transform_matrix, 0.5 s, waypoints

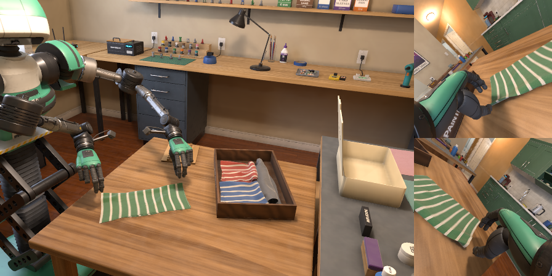R 410 -28 796, 27 -23 -93, 73 -59 36, 47, tips 14 10 125, 24 72 125, 7 72 125, -10 41 66, -22 39 59. L 613 186 797, 27 -26 -92, -68 62 -38, 37, tips 15 -20 125, 24 -72 126, 6 -72 125, -10 -40 66, -22 -39 59. Base. Camera 1109 -728 1425, -36 84 -42, 91 41 4
right matrix: 0.629 0.727 0.275 0.410 0.777 -0.586 -0.229 -0.028 -0.006 0.358 -0.934 0.796; gripper: 0.047; thumb: 0.014 0.010 0.125; index: 0.024 0.072 0.125; middle: 0.007 0.072 0.125; ring: -0.010 0.041 0.066; little: -0.022 0.039 0.059
left matrix: -0.675 -0.685 0.274 0.613 -0.737 0.621 -0.265 0.186 0.011 -0.381 -0.925 0.797; gripper: 0.037; thumb: 0.015 -0.020 0.125; index: 0.024 -0.072 0.126; middle: 0.006 -0.072 0.125; ring: -0.010 -0.040 0.066; little: -0.022 -0.039 0.059
base: 0.000 0.000 0.000

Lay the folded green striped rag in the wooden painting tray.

right matrix: 0.143 0.976 0.163 0.476 0.990 -0.140 -0.030 -0.097 -0.006 0.166 -0.986 0.840; gripper: 0.036; thumb: 0.014 0.021 0.124; little: -0.021 0.040 0.059
left matrix: -0.219 -0.961 0.170 0.564 -0.975 0.212 -0.058 0.161 0.020 -0.178 -0.984 0.831; gripper: 0.036; thumb: 0.015 -0.021 0.125; little: -0.021 -0.039 0.059
